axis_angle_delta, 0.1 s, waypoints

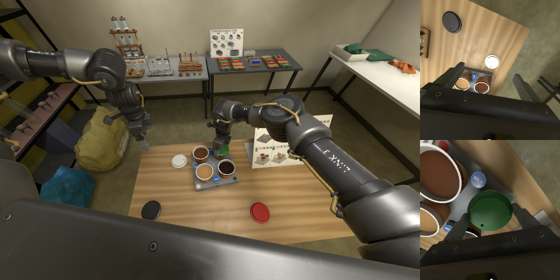R 570 19 122, 1 0 -100, 94 -34 1, 94. L 450 330 312, 0 0 -100, 93 36 0, 108. Base. Camera 123 12 777, 60 9 -80, 15 -99 0

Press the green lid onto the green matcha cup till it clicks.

right position: -0.1 -0.1 -0.2; rotation: -0.60 0.74 -0.29 0.2; gripper: 11.0
left position: 0.0 0.0 0.0; rotation: 0.44 -0.26 -0.86 0.4
base: 0.0 0.0 0.0
